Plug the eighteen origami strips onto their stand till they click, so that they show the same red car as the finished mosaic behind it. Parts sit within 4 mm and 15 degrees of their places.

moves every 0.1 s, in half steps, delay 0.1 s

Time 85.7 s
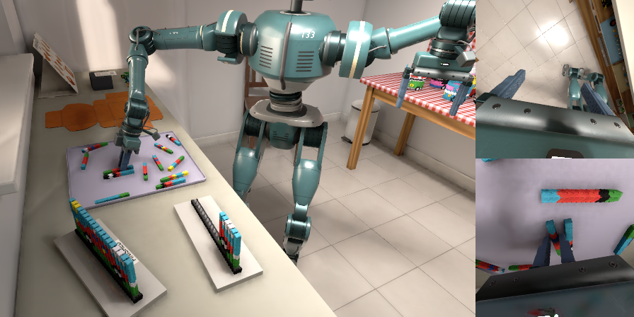C531 R406649482470594483550500413018e417555553 L618565430500600500405500531110e667513486

hold
hold
R500500500
hold
hold
R500500500500500500491
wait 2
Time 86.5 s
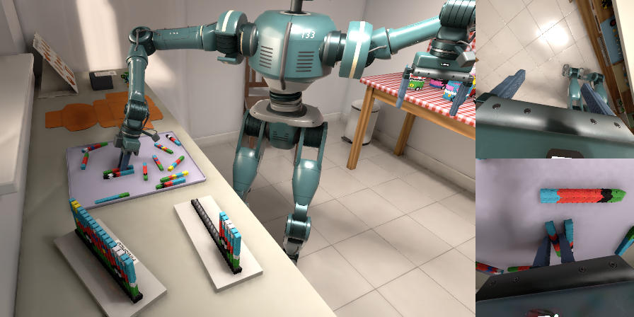C531 R406650481470594483550500413014e417555553 L618565430500600501405500531110e667513486

hold
R502488496
R507466490500500500495
R517446477492506496500
R532436460483516487500
R543440446471526478500
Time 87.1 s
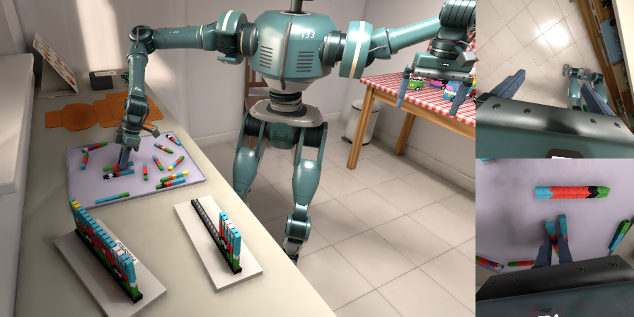C531 R409642478472594480547496412013e417553555 L618565430500600501405500531110e667513486

R549450441466534470500
R555462441464536464500
R561466439464536462500
R568468436466534462500
R574472434470532460500
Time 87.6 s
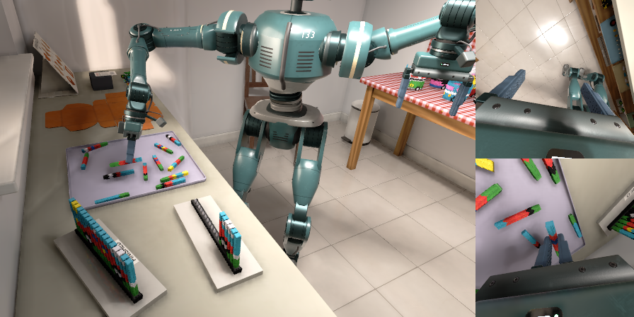C531 R423630463489590458512459409013e417553554 L618565430500600501405500531110e667513486

R578476434472532458500
R580478436474530456500e500506466
R584480437477528455500e500506464
R586482437478528455500
R590486437481526453500
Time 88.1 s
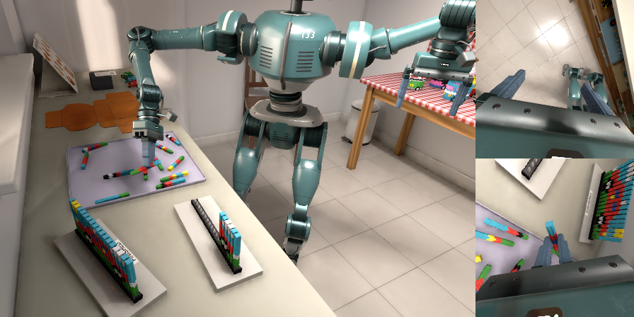C531 R444624446508578439469444424013e417555545 L618565430500600501405500531110e667514486

R590488439483524453500
R589490441485522451500
R591492443485522449500
R591494443487520447500
R591496445489518445500
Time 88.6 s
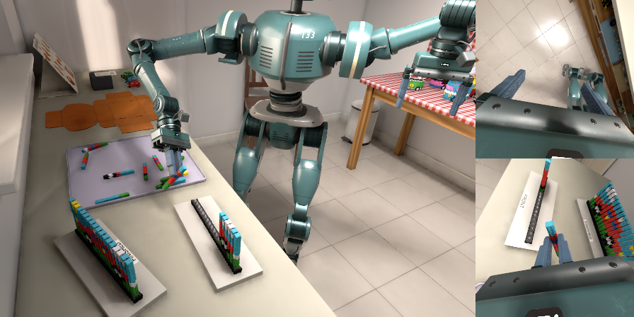C531 R468621430525561425432457441013e421568534 L618565430500600501405500531110e667514486

R589500445489516443500
R587502447491514441500
R585506447493510446500
R581508444494508458500
R569512450498504472500e562570465
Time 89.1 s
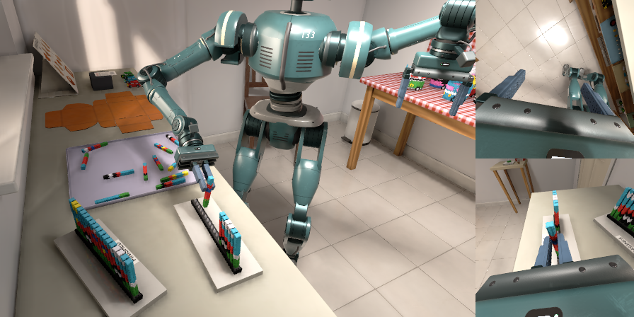C531 R491622416541539417412493453013e433589524 L618565430500600501405500531110e667514486

R548512459499502486500
R526510471
R511506487
hold
hold
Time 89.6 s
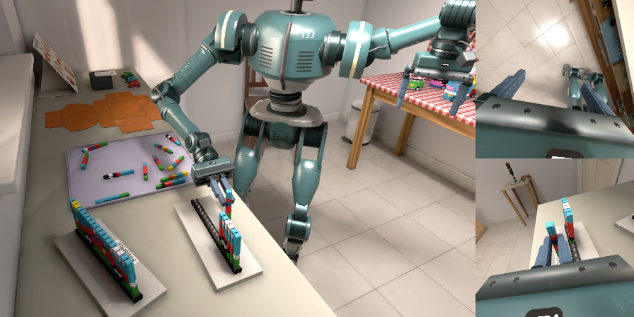C531 R500624408543534416411500454013e440595519 L618565430500600501405500531110e667513486

hold
hold
R489502481
R476504465498500500500
R474504456
R480504461498500500500
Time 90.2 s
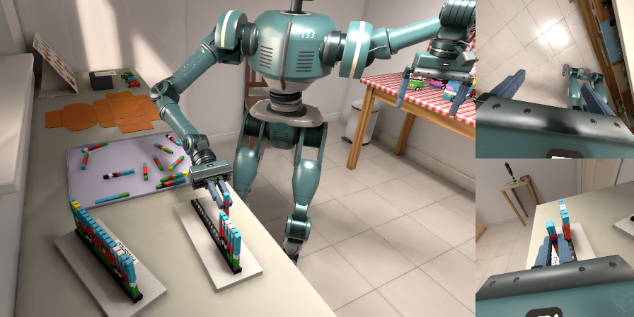C531 R497625403543533416411500454013e440591514 L618565430500600501405500531110e667513486

R488504467
R493504476
R499502484
R501500490
R502504494
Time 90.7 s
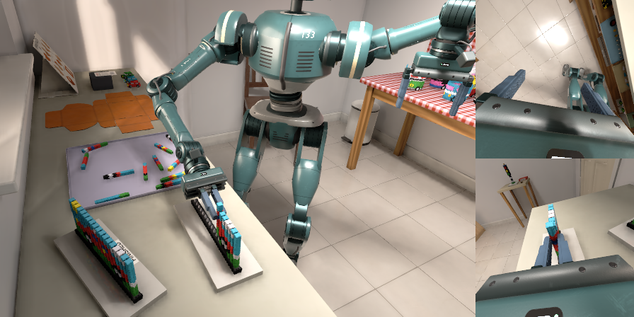C531 R495626397543533416411500454013e441587508 L618565430500600501405500531110e667513486

R500508498
R500512500
R500516500
R502520500
R500520500
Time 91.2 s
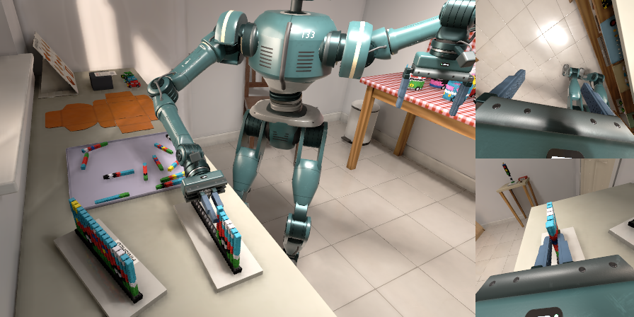C531 R495628396543533416411500454014e441587507 L618565430500600501405500531110e667513486

R500512500
hold
hold
R500508500500500500511
R500506500
hold
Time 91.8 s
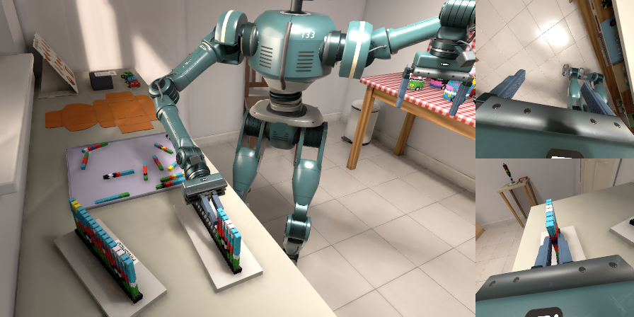C531 R495630396544532416411499454019e442588507 L618565430500600500405500531110e667514486

R500494498
R498494500
R496494504
R489490521
R480484543
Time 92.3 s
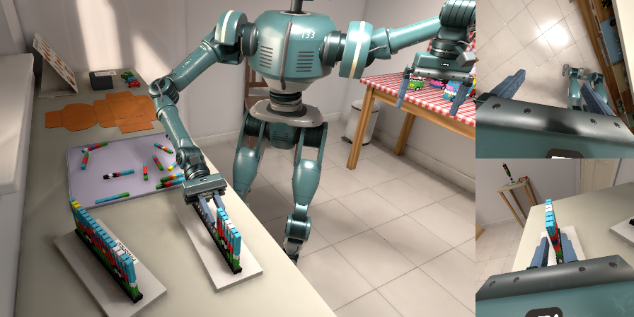C531 R495629397543532416411500454024e441588509 L618565430500600501405500531110e667513486

R464480568508502492500
R455480588517506485500
R453482594528512473500e443470583
R457488590536516466500e448458573
R457490586540520460500
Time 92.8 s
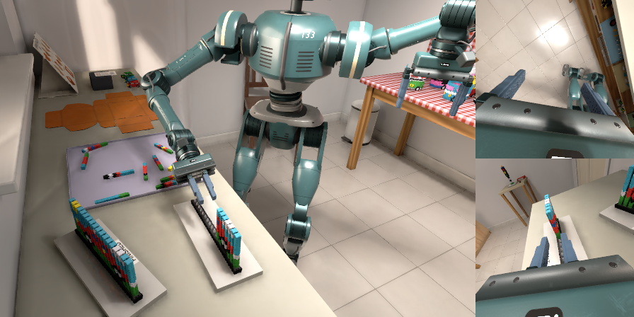C531 R486625414543537418410513459024e430585525 L618565430500600501405500531110e667514486

R457494586542522460500
R457496586542524462500
R455500588542524462500
R455502590542526464500
R455500588540528466500
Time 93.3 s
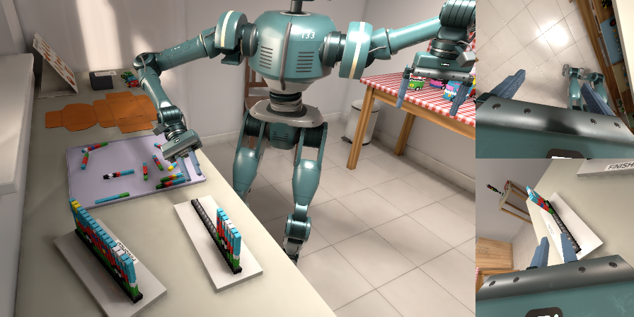C531 R473623439542553427418557494024e420571547 L618565430500600501405500531110e667514486

R455502590540530468500
R455504590540530468500
R453506592540532470500
R455508590538532472500
R453508590538534472500
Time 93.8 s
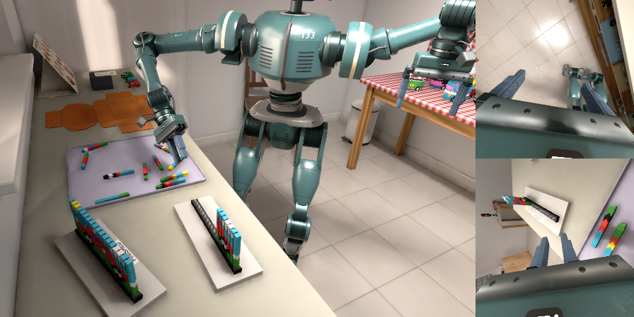C531 R460624463540567437441571538024e418556565 L618565430500600501405500531110e667514486

R455510590538534474500
R455510590539536476500
R455512586537538476500
R455514586537540478500
R455516586539542480500e518458535
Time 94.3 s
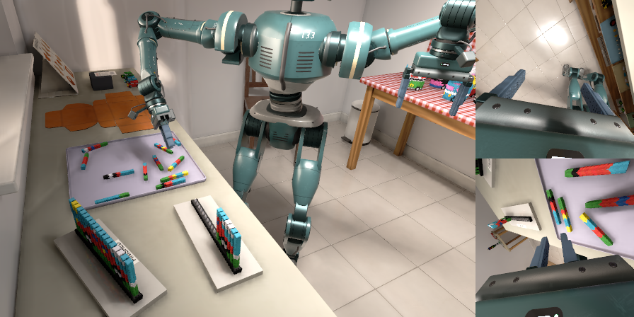C531 R448626486537578449476561576024e422541577 L618565430500600501405500531110e667514486

R459516582539544480500e518466533
R460518578537546482500
R462520576537546484500
R462520574539548484500
R466522568539552486500
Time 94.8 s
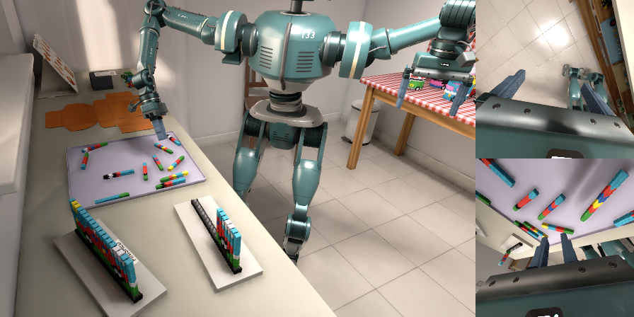C531 R438631507532587463520532593024e426532583 L618565430500600501405500531110e667514486

R468526562539552490500
R473530559535548492500
R477534553528542494500
R486536537516526497500
R495538522508512498500
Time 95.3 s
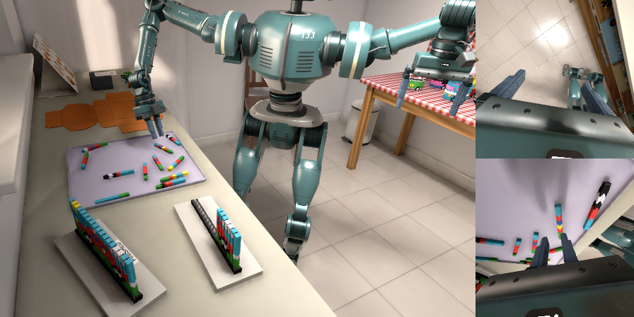C531 R431638521528593477557503582024e426529582 L618565430500600501405500531110e667514486

R497526510
hold
hold
hold
hold
R508520494
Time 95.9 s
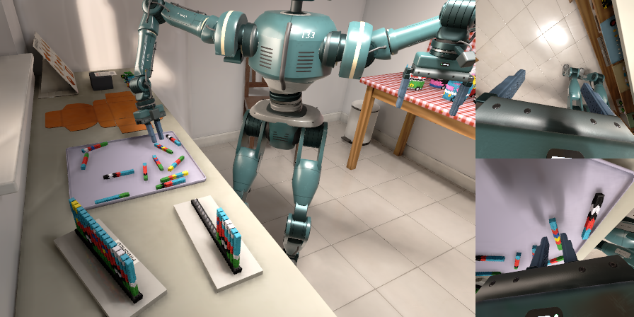C531 R430643524527594479562500579024e425531580 L618565430500600501405500531110e667514486

R517536489
R515536491
R508524494500500502500
R504512498
R502506498
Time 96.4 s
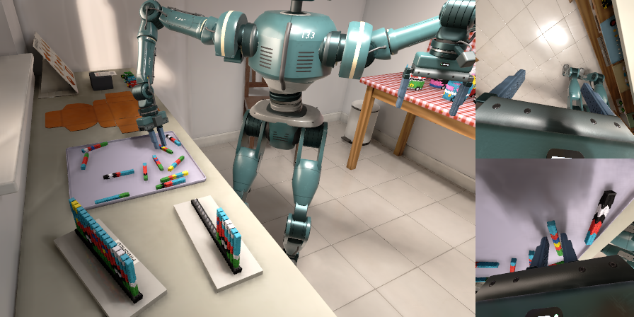C531 R433650523527594479562500579024e423536577 L618565430500600501405500531110e667514486

hold
hold
hold
R500500500500500500485
hold
hold
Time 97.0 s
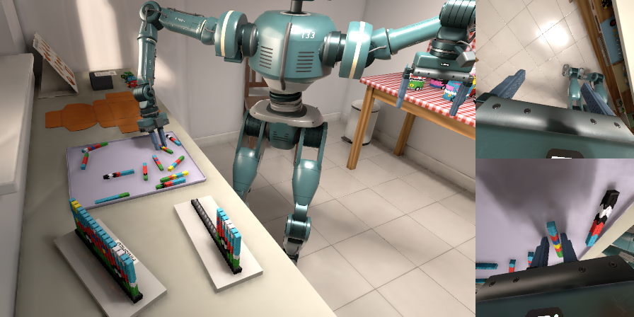C531 R433650522526594479562500579015e423536577 L618565430500600501405500531110e667514486

hold
R502488496
R507466490500500500495
R516448473494490502500
R529440454484474503500
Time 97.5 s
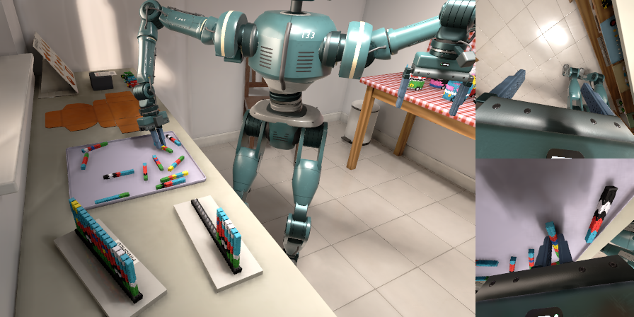C531 R434646521526594479561501579013e424533578 L618565430500600501405500531110e667514486

R535446440474460505500e507498516
R538456438465450508500
R540464434461446512500
R542470432461446514500
R542472428461448514500
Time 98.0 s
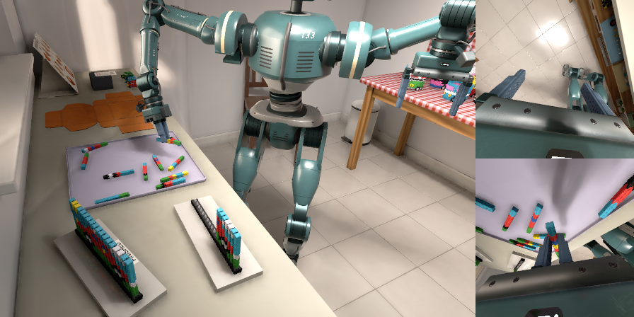C531 R443633505531589465525528593013e424535580 L618565430500600501405500531110e667514486

R542474426461450516500
R546476424461452518500
R547478420461454520500
R547480418461456522500
R549480417459458524500
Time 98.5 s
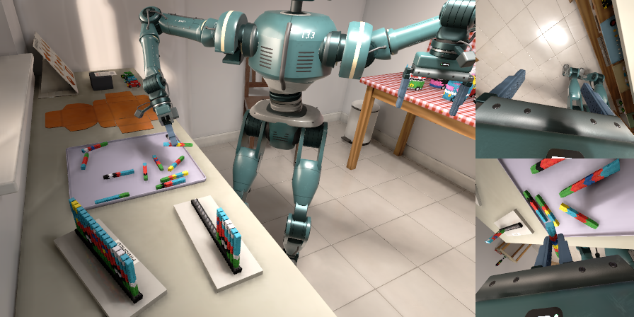C531 R455627485536579451478559578013e421545574 L618565430500600501405500531110e667514486

R551482417458458526500
R549486417460460528500
R549488417460462528500
R549488417458464530500
R549488417458466532500
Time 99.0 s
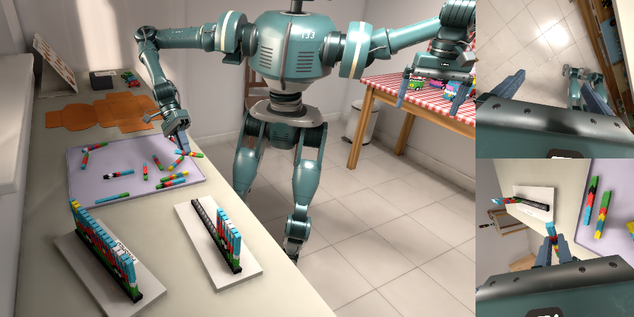C531 R467623466539569439443570542013e418558564 L618565430500600501405500531110e667514486

R547490416458466532500
R547494416458468534500
R547496418456470536500e516554435
R545496420456472538500
R544498422456472540500
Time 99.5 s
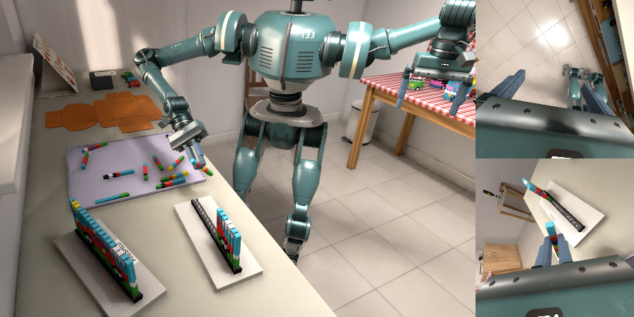C531 R481621442542553426416553490013e422576544 L618565430500600501405500531110e667514486

R544500424456474542500
R542502426456476542500
R542506426458478540500e543556446
R542508424466484534500e553560447
R538510430477490523500e555554451
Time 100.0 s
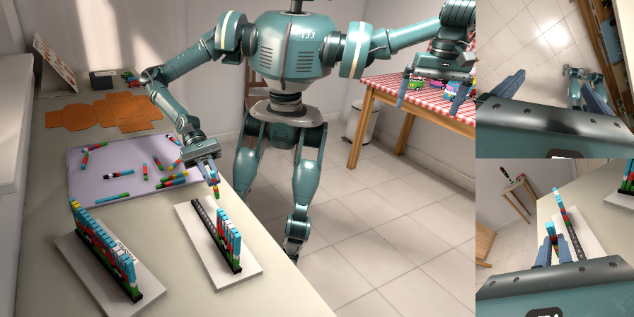C531 R492621424543538418410514459013e429587532 L618565430500600501405500531110e667514486

R529512444e544536458
R518512465e526518471
hold
R500502498500500500500
hold
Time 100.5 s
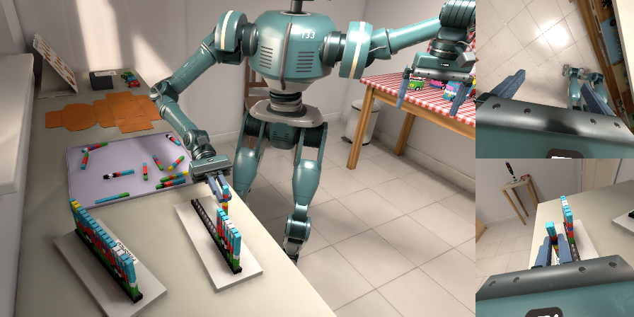C531 R498624411543534416411500454013e438595523 L618565430500600501405500531110e667514486

hold
hold
R489502481
R478504465498500500500
R476504457496500500500
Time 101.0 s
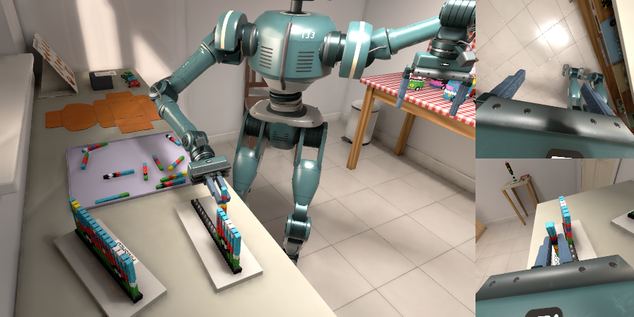C531 R496624408543534416411500454013e438593519 L618565430500600501405500531110e667514486

R482504461
R490502467498500500500
R493502476
R499502484
R501502490
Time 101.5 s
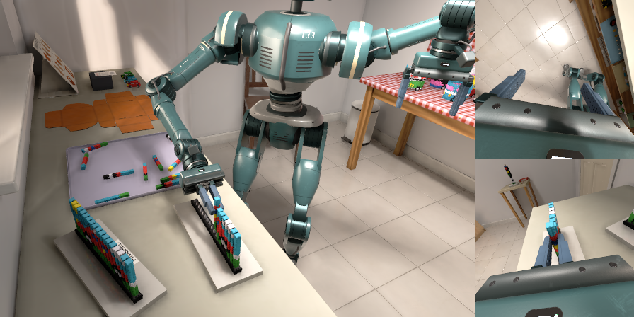C531 R493625400543532416411499454013e438588513 L618565430500600501405500531110e667514486

R502504494
R500510498
R500514500
R500516500
R500518500
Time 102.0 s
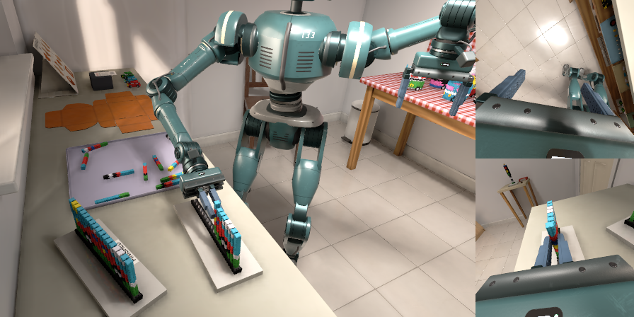C531 R494628399543532416411499454013e440588511 L618565430500600501405500531110e667514486

R500518500
R500512500
R500506500
R500506500500502500500
hold
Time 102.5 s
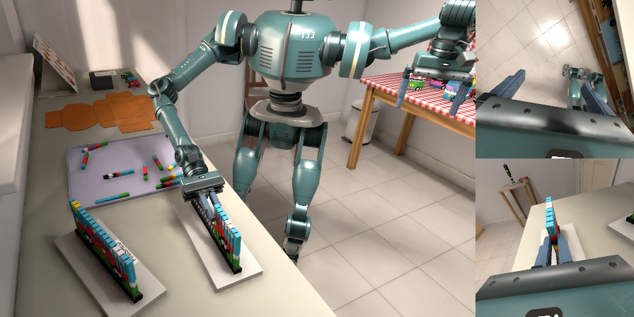C531 R494630399543531415411499454014e440589511 L618565430500600500405500531110e667514486

hold
R500500500500500500500
hold
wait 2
R500502500500500500511
hold
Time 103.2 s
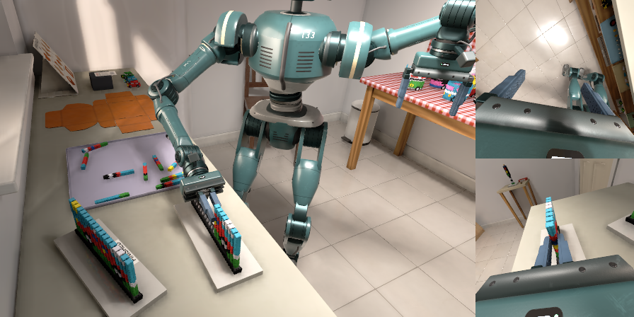C531 R494630399543531415411499455015e441590511 L618565430500600501405500531110e667514486

R498500500500502500500
hold
hold
R500494502
R491488520
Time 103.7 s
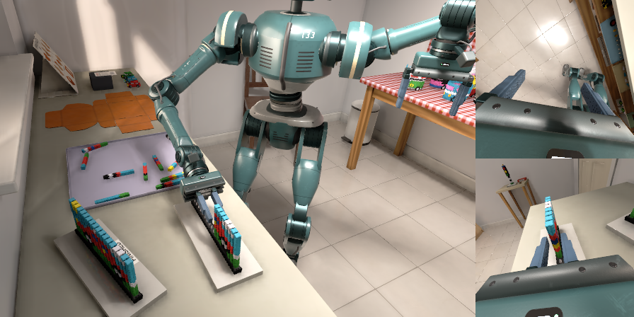C531 R494630399542531415411499455024e441591512 L618565430500600501405500531110e667514486

R476482543
R454480570506500502500
R437478585512500505500
R425482592522500507500
R419486594532502510500e431392558
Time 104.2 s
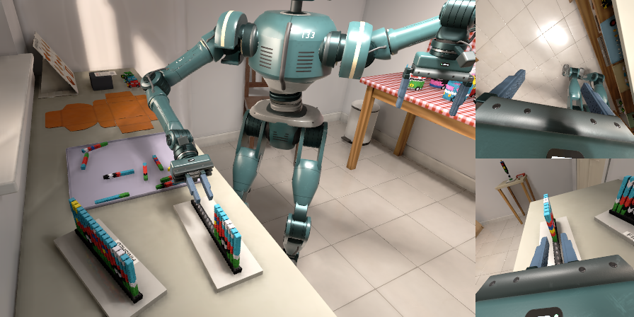C531 R481624417541539418410500456024e428583528 L618565430500600501405500531110e667514486

R411492593535504510500
R407496591535504510500
R403500589533502510500
R401500585533502510500
R397504582532504510500
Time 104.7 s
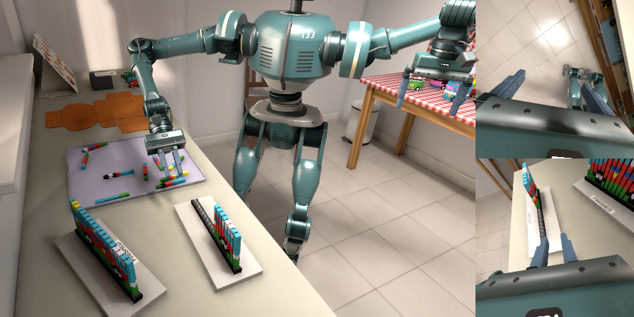C531 R456623440533566433409504459024e418560545 L618565430500600501405500531110e667514486

R395506578532504510500
R392508576530504510500
R390508572530504510500
R390512570530504510500
R388514568529504512500
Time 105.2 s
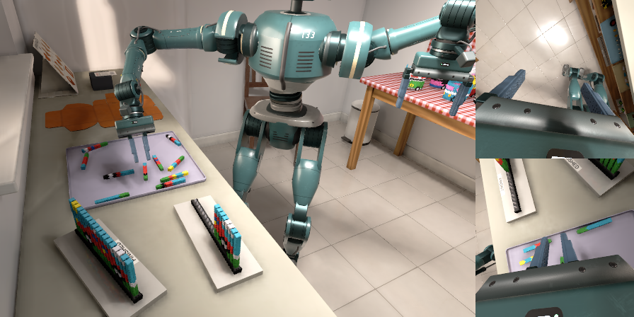C531 R428626460524584452407506464024e417554558 L618565430500600501405500531110e667514486

R388516566529504512500
R386518564529506512500
R386522560531506512500
R387524556533506514500e497500474
R387528554533506516500e496506458
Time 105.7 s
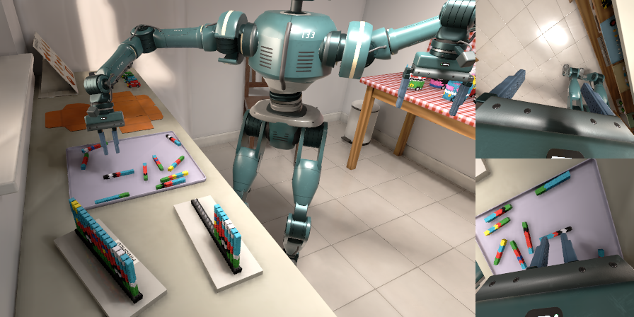C531 R398631477512596477405505470024e417554556 L618565430500600501405500531110e667514486

R389532550533506518500e497510448
R399540542531506516500
R410542535525506513500
R437542522516504509500
R463538512
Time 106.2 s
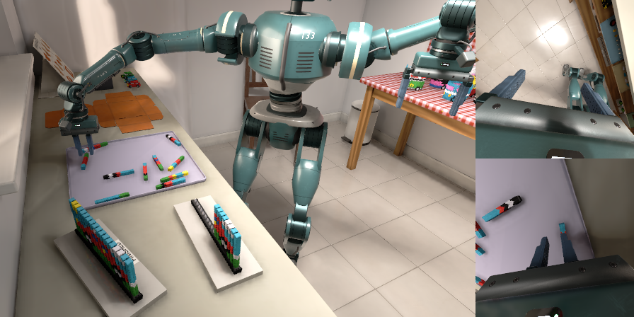C531 R373640487501600500403501476024e417559542 L618565430500600501405500531110e667514486

R484524503
hold
hold
hold
hold
R498522500500498500500
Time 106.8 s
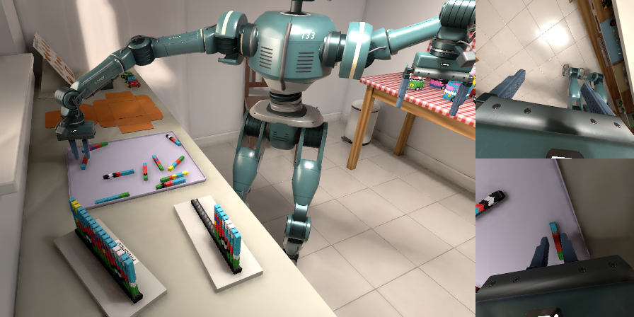C531 R371643488500600500403500476024e418560540 L618565430500600501405500531110e667514486

R496540500
R498540498
R498526498
R500512500
R500508500
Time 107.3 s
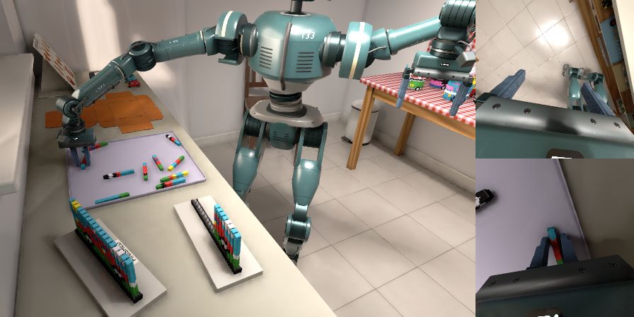C531 R371651487500600500403500475024e419565536 L618565430500600501405500531110e667514486

hold
hold
hold
R500500500500500500485
hold
hold
